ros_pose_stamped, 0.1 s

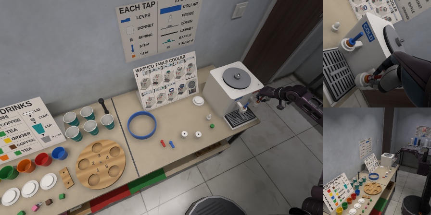R 578 -405 201, 7 -20 -98, 94 34 0, 4, tips 12 27 104, 13 50 105, 6 37 56, -9 35 50, -18 34 45. Base. Camera 318 360 988, 47 -24 -85, -42 -91 2
pose: {position: {x: 0.5785, y: -0.4048, z: 0.2011}, orientation: {x: 0.573, y: 0.812, z: -0.063, w: 0.089}}
gripper: {position: 0.0044}
thumb: {thumb_x: 0.0122, thumb_y: 0.0267, thumb_z: 0.1041}
index: {index_x: 0.0130, index_y: 0.0505, index_z: 0.1054}
middle: {middle_x: 0.0056, middle_y: 0.0369, middle_z: 0.0557}
ring: {ring_x: -0.0087, ring_y: 0.0347, ring_z: 0.0496}
little: {little_x: -0.0182, little_y: 0.0337, little_z: 0.0452}
base: {forward: 0.0000, left: 0.0000, turn_left: 0.000}

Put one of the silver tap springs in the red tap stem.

gripper: {position: 0.0092}
thumb: {thumb_x: 0.0122, thumb_y: 0.0227, thumb_z: 0.1041}
index: {index_x: 0.0130, index_y: 0.0545, index_z: 0.1054}
middle: {middle_x: 0.0056, middle_y: 0.0368, middle_z: 0.0561}
ring: {ring_x: -0.0087, ring_y: 0.0349, ring_z: 0.0492}
little: {little_x: -0.0178, little_y: 0.0337, little_z: 0.0452}
base: {forward: -0.0001, left: -0.0001, turn_left: 0.000}
